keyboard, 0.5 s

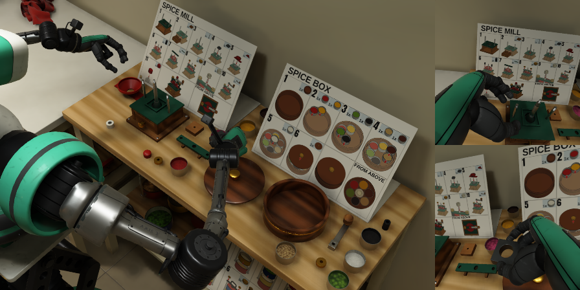R 3 1080 1052, -45 69 57, 78 -1 63, 21, tips 15 27 124, 15 81 125, 6 45 62, -10 43 56, -22 41 51. L -306 1004 1303, 63 73 -26, -40 1 -92, 39, tips 15 -20 125, 24 -73 126, 6 -73 125, -10 -40 66, -22 -39 59. Base. Camera 1231, 0 72 69, 100 0 0

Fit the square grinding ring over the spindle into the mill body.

R> x15 B 12 101 -2.6
